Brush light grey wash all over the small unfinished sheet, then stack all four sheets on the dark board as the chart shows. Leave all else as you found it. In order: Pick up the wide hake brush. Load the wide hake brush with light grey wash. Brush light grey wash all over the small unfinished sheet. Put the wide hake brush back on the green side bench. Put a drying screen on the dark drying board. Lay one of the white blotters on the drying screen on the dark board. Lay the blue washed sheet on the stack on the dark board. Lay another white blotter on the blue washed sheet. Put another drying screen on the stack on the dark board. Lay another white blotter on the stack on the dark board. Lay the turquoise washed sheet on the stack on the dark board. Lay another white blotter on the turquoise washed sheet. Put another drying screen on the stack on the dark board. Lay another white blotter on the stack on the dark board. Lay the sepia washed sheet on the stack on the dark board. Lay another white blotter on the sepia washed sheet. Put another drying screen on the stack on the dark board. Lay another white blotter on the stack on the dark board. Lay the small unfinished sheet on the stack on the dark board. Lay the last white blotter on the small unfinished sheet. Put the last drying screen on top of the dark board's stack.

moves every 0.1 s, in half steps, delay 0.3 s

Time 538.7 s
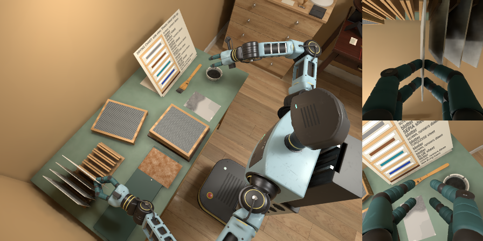C564 R553702433447574541580528553024t518480631i519520631m481520631r481480631e656675425 L427720284414509551449500414000t518506630i519494630m481493631r481506630e525685208

hold
hold
L514488523507500494500
L527478550512500486500
L539470574519498480500
L547466586522498477500
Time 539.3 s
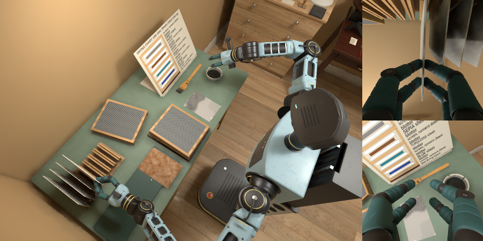C564 R553702433447574541580528553024t518480631i519520631m481520631r481480631e656675425 L427720285414509551449500414000t518507630i519494630m481493631r481506630e525685208

L551466592524498473500
L555464598525500471500
L560464602528500468500
L564466603529500466500
L568470605531500465500
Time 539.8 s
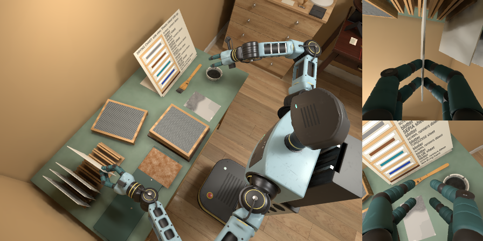C564 R553702433447574541580528553024t518480631i519520631m481520631r481480631e655675425 L434715299415514551452518414000t518507630i519494630m481493631r481506630e522685211

L570472606531500465500e454496550
L573476607531500465500e454496555
L569480601531498467500
L553486573521498474500
L532492543
